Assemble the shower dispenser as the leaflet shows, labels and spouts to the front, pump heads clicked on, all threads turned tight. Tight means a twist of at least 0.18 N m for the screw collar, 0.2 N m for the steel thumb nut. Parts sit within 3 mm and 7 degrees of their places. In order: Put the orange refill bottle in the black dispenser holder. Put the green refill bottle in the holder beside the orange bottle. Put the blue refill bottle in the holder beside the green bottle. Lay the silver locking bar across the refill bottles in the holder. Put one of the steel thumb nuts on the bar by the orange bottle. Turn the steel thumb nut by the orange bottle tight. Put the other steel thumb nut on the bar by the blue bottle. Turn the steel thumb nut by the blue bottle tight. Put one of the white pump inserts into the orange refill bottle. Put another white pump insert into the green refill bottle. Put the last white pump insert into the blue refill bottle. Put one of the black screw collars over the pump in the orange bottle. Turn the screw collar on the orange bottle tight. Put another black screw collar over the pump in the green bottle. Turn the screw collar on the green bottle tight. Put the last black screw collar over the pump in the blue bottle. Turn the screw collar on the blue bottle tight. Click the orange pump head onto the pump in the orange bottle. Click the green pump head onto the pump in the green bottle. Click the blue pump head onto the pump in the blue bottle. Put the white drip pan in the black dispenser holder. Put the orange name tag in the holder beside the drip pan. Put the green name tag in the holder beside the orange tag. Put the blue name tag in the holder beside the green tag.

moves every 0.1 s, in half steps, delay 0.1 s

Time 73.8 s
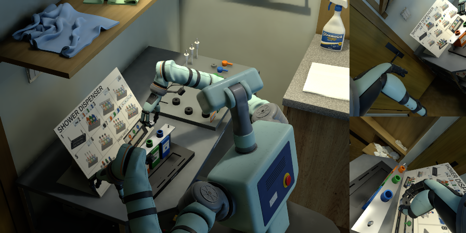C538 R469793615501600501429501429017t513526604i520555605m505557605e538784659 L449752492500600500584500445080t513510603i518411604m503410605e488756426

R460490403499494502500t501513496i498493499m500491497
R460492403499492502500t501512496i499494498m500492497
R462494404497492501500t501512496i499495498m500493497
R463496407497494501500t500510497i500495499m500494498
R465496412499496502500i499496499e445500440
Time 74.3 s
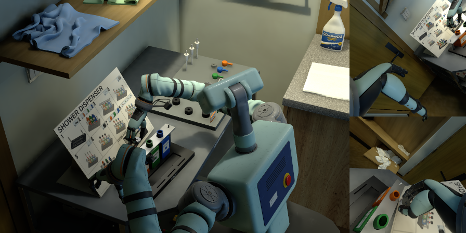C538 R458791588501600501434501425018t513525604i520555605m505557605e520781644 L449753492500600500584500445080t513510603i518411604m503410605e488756425

R473496431t501512497i499495499m500493498
R481500451
R492512474498500504500
R499522493t501511497m500494498
R502514501t500510497i500496499
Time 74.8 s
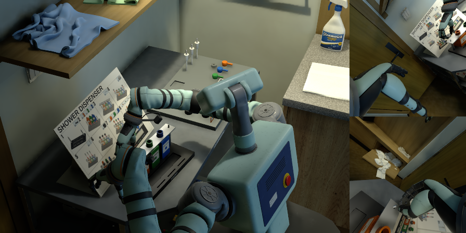C538 R452793574500600501435501424018t513525604i520555605m505557605e513783636 L449753491500600500584500445080t513510603i518411604m503410605e488756426

Rt500509497
Rt500508497m500495498
Ri499497499
Rt501509497
Rt501512497i499495499m500493498
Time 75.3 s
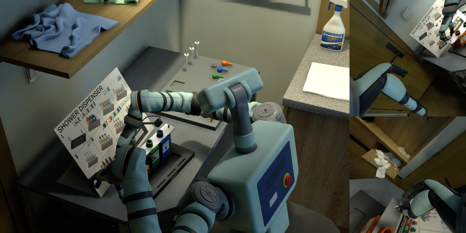C538 R451795574500600500435500424018t513525604i520555605m505557605e514784636 L449753491500600500584500445080t513510603i518411604m503410605e488756426

Rt501514496i499494498m500492497
Rt501515495i499493498
R504498502m500491497
hold
R504496502
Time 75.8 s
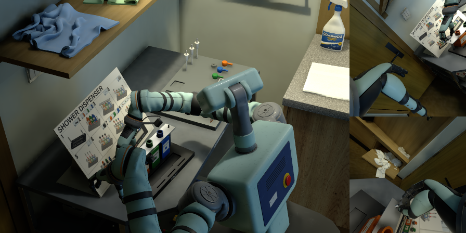C538 R452795574500600500435500424017t513526604i520554605m505557605e514784636 L449753492500600500584500445080t513510603i518411604m503410605e488756426

hold
hold
hold
R507504499500498500500
R510512498t501514496
R507512499
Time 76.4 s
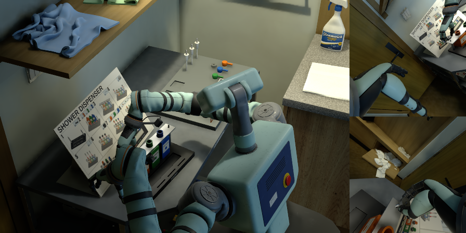C538 R452796574500600500436500423017t513526604i520554605m506557605e514785637 L449753492500600500584500445080t513510603i518411604m503410605e488756426

R504512500
R504512500t501513496i500495499m499492497
R504510500
R502504501t501512496m500493497
R502500501t501511497i499496499
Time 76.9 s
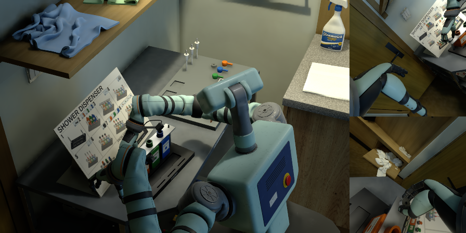C538 R453800574500600500436500423017t513525604i520554605m505556605e515788637 L449753492500600500584500445080t513510603i518411604m503410605e488756426

hold
hold
R502498501501546498500e504492506
R503498499501592498500
R503498499500608500500
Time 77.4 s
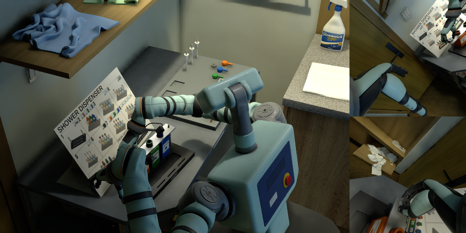C538 R452800574501600501414501449018t513525604i520554605m506557605e515784638 L449753491500600500584500445080t513510603i518411604m503410605e488756425

R502498501499608502500e481438489
R502498501501610503500
R502498501502610501500t501509498i499496499m499494499
R501498503500610500500t500503500i500499500m500498500
R501498503502602501500t499500500i500501500m500501500
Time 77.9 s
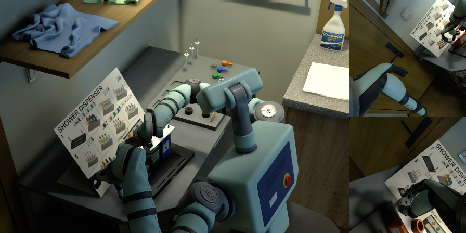C538 R452800574501600500413501549018t513525604i520555605m505557605e508761628 L449753491500600500584500445080t513510603i518411604m503410605e488756426

R503496504502570501500t500499500i500501500m500502500
Rt500499500i500502500m500502500
R504496502500468500500t500498500i500502500m500502500e504542529
R505496503498416499500t500497500i500503500m500502500
R505496504497394501500m500500499
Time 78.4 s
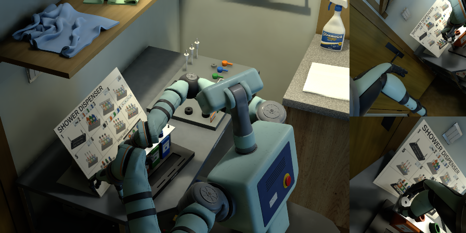C538 R452800574502600500413501549025t512522605i520558605m506560605e508761628 L449753492500600500584500445080t513510603i518411604m503410605e488755426

R503496504499390502500t500497500i500502500m500500499
R504496502499390502500m500500501
R503496499499390502500t500503500i500497500m500499501e524588523
R502496501499390502500i500496500m500496501
R501496503497398501500t501505499i499498499m500498499
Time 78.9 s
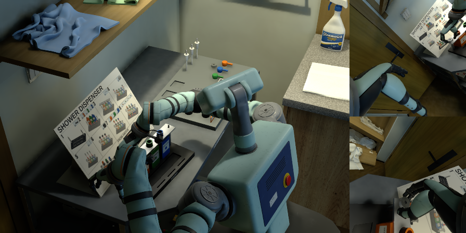C538 R452800574501600501414502449024t512522605i520558605m506559605e515785638 L449753491500600500584500445080t513510603i518411604m503410605e488756426

R502496501496430503500t501512497i499495499m500495498
Rt502517495i499492498m500492497
R504496502500532500500t501515495m500494498e503496504
R502496501501584498500t500513496
R502498501500606500500t500511497i499495499e494454504
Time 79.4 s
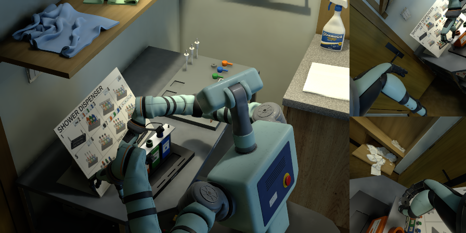C538 R452800574501600500414501449018t513525604i520556605m506557605e515784638 L449752492500600500584500445080t513510603i518411604m503410605e488756426

R502498501501608503500t500509497i499496499m499495498
R502496501500610500500t500508498m499496499
R502496501500610500500t500506498i499497499m500497499
R501498503500610500500t500502500i500499500m500499500
R503496504501602503500t499500500i500501500m501500500
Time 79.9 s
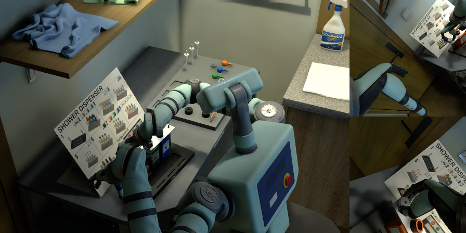C538 R452800574501600500413501548020t513524604i520556605m506557605e508761629 L449753491500600500584500445080t513510603i518411604m503410605e488756426

R503494504501570503500t500499500i500502500m500502500e484436441
Rt500499500i500502500m500503500
R504498502498468499500t500499500i500502500m500503500
R504498500498416499500m500501500
R504498500500394500500e524620569
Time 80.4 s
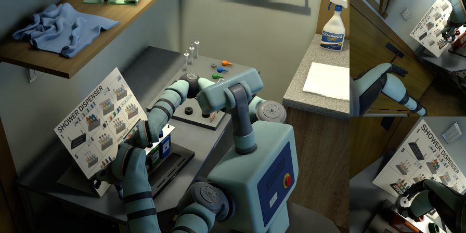C538 R452800574501600500418501558025t513522604i520559605m506560605e507755625 L449753491500600500584500445080t513510603i518411604m503410605e488755426

R504498502499390502500t500498500i500501500
R502498501499390502500
R503496499499390502500t500502500i500498500m500498500
R502496501497390501500t500502500i500496500m500496500e515568505
R502496501497396501500t500501500i499500500m500501500
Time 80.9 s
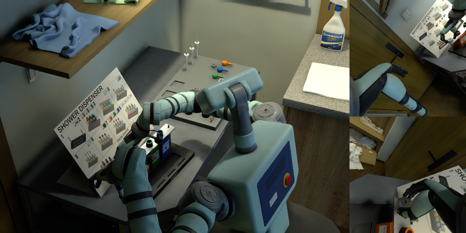C538 R452800574501600501414502450023t513522604i520558605m506558605e515785638 L449752491500600500584500445080t513510603i518411604m503410605e488756426

R502498501496430503500t501507499i499498500m499498500
R502496501t501514496i499494498m499494498
R503496499500532500500t502521493i499490497m499490497
R503496499501584498500t501518493m500492497e502474510
R503496499500606500500t502517494i499492498m500494498
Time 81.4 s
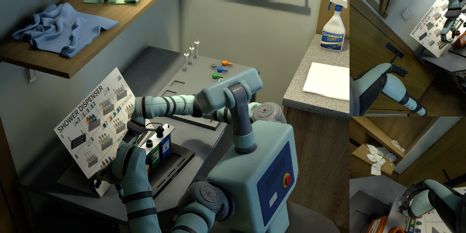C538 R452800574501600500414501449018t512526604i520556605m505556604e515785638 L449752492500600500584500445080t513510603i518411604m503410605e488756426

R503496499501608503500t503515495
R502496501502608501500t503513497i499493499m500495499
R502496501500610500500t503509498i499495499m500497499
R502496501500610500500t501503499i500498499m500499499
R502496501502604501500t499500500i500501500m500501500e474400425
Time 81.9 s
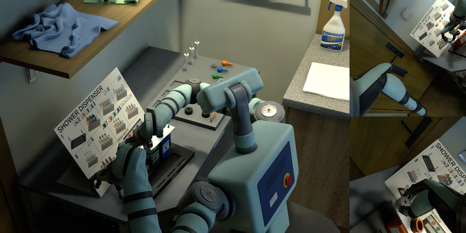C538 R452800574501600499412501548019t512525604i520557605m505556604e509761629 L449753491500600500584500445080t513510603i518411604m503410605e488756426

R503494504502572501500t499499500i500501500m500501500
R503494504502536501500t500499500i500502500m500502500
R501496503502514501500t501499499i500503500m500503500
R502496501i500501500m500501500
hold
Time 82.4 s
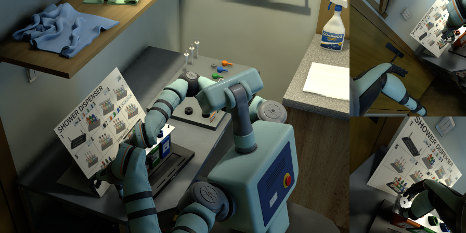C538 R452800575500600500435500576025t510521603i520559605m505559604e507751620 L449753492500600500584500445080t513510603i518411604m503410605e488756426

Rt502501500
hold
hold
R503498499498454499500
R502498496498406499500t501502500e515608574
R502498501500392500500t500499500m500501500
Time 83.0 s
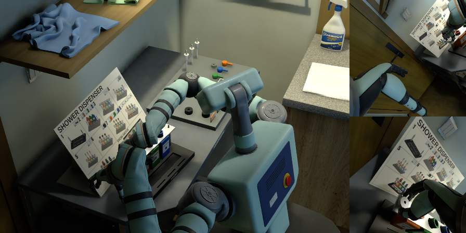C538 R452800574501600500418501558024t512522604i520559605m505558604e508761628 L449753491500600500584500445080t513510603i518411604m503410605e488756426

R503498504500392500500t500498500
R504498502499390502500
R503498499497390501500t501501501i500499501m500499501e527590522
R502496501497390501500t501502501i500497501m500497501
R502498501497398501500t501500501i500499501m500499501
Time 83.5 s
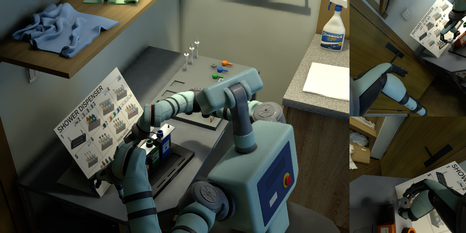C538 R452800574501600501405501469026t512520604i520559605m505559604e514782637 L449752492500600500584500445080t513510603i518411604m503410605e488756426

R502498501499430502500t501508499i499496499m500497499
R502496501499472502500t500502500i500499500m500498500
R504496502500532500500e503498504
R502498501500584500500t499502499
R503498499502604501500
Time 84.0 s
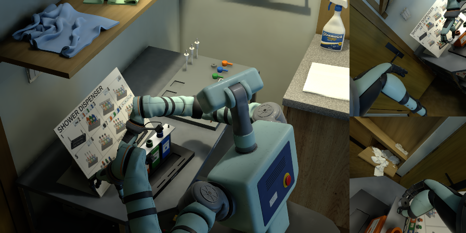C538 R452800574501600500420501441022t513522605i520556606m505556605e515786637 L449753492500600500584500445080t513510603i518411604m503410605e488756425

R504496500502608501500e482438491
R503496499500608500500t500502500m501499500
R503496499499608502500t500499500i499502499m501502499
R503496499502608501500t501497500i500504499m501504499
R502494501502602501500t501496500m500504499
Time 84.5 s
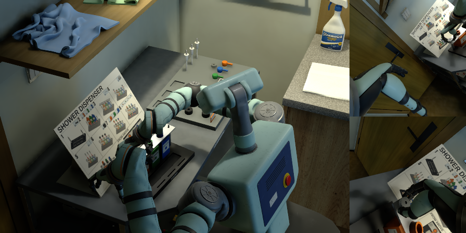C538 R452800574501600499404501528022t512522604i520557606m506557606e510769633 L449753492500600500584500445080t513510603i518411604m503410605e488756426

R504492502502572501500
hold
R504496502500466500500m499500500e503544526
R504498502500416500500
R503498504500396500500
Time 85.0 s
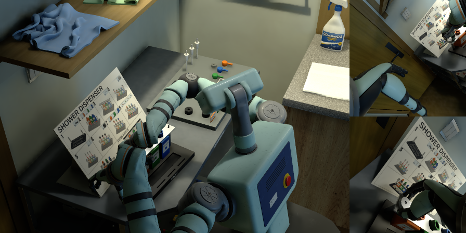C538 R452800574501600500418501557030t513518604i520560605m505561605e508762628 L449753491500600500584500445080t513510603i518411604m503410605e488755426

R504498502500392500500
R503498499499390502500e529604536
R503498499499390502500t500503500i500498500m500498500
R502498501497390501500t500505500i500496500m500496500
R501496503497396501500t500504500e504546491
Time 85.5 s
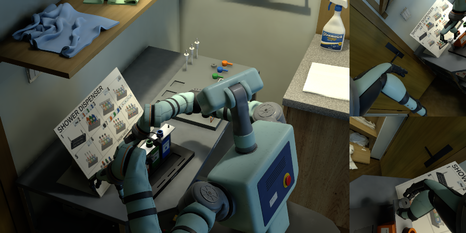C538 R452800574501600501405501469029t513519604i520560605m505561605e514783637 L449753492500600500584500445080t513510603i518411604m503410605e488756426

R501496503499430502500t499500500i500499500m500499500
Rt500506499i499498500m500499500
R503498499500534500500t501514496i499495499m500496499
R504498500500584500500t501521493i499492498m500492497e503476512
R503496499500604500500t501516495i499495498m500495498
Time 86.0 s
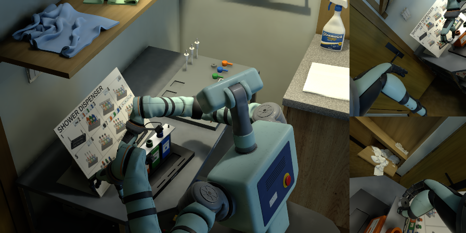C538 R452800574501600501420501441019t513524604i520555605m505556604e515786637 L449752492500600500584500445080t513510603i518411604m503410605e488756426

R501496498499608502500t502513496i499494498m500494498
R501496498499608502500t502512497i499495499m500495499e475424474
R502496501500608500500t502509498i500496499m500496499
R502496501502608501500t501503500i500499500m500499500
R502496501502604501500t500499500i500501500m500501500
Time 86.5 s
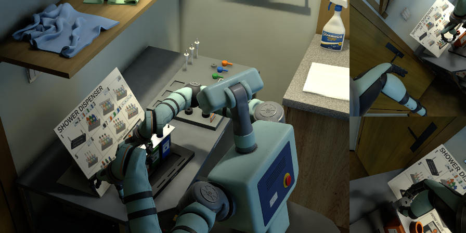C538 R452800574501600499407502538019t512524604i520555605m505556604e508763629 L449753491500600500584500445080t513510603i518411604m503410605e488756426

R502494501502572501500i500502500
R504494502502536501500t500499500i500502500m500502500
R505496503502514501500t500498500i500502500m500502500
R504496502e497506496
Rm500500499
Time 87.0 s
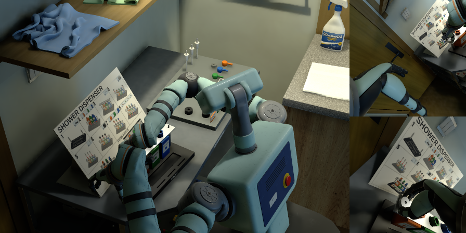C538 R452800574500600500434500575024t512522604i520558605m505559605e506752620 L449753492500600500584500445080t513510603i518411604m503410605e488756426

Rm500499500
Rt500498500i500501500m500500501
Ri500502500m500501501
R504496502500492500500t501498500
R504498502498454499500t501498500m500501500
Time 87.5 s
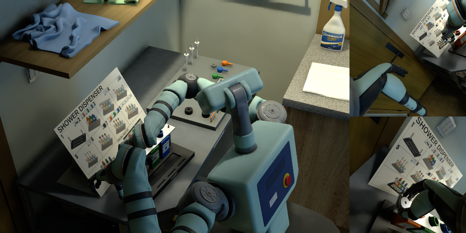C538 R452800574500600500433500574027t512520604i520559605m505560605e506753621 L449753491500600500584500445080t513510603i518411604m503410605e488756426

R504498500498412499500
R504496502499396502500
R503498504499392502500e530616552
R504498502500390500500
R502498501499390502500t500502500i500499500m500497500
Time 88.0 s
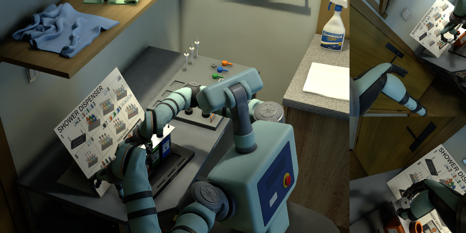C538 R452800574501600500400501499029t513518604i520560605m505560605e513779636 L449752492500600500584500445080t513510603i518411604m503410605e488756426

R502498501497392501500t500504500i500497500m500495500e516566503
R502498501497398501500t500504500m500496500
R502496501497430501500t500501501i500499501m500499500
Rt500505499i499499500m500497499
R504498502500534500500t501514496i499495499m500493497e502496505
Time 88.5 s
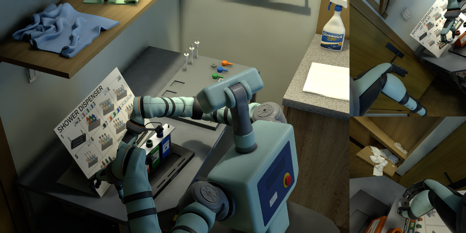C538 R452800574501600500433500426024t513521605i520558605m505557605e514789636 L449753492500600500584500445080t513510603i518411604m503410605e488756425

R504498502502584501500t502519494i499492498m500491497
R503496499502604501500t502515495i499495498m500493497e493456505
R503496499500608500500t501514496i499494498m499491497
R503496499500610500500t501512497i499495499
R503496499502610501500t501509498i500496499m500494498
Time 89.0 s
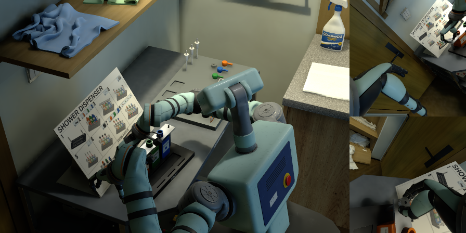C538 R452800574501600500400501498019t513524604i519556604m505556605e511774635 L449752492500600500584500445080t513510603i518411604m503410605e488756426

R503496499502610501500t500503500i500499500m501498500
R503496499502602501500t501500500i500501500m501501500
R504494500502570501500t501499500i500502500m500502500e484432441
R504494502t501499500i500502500m500502500
R504498502500468500500t500498500i500502500
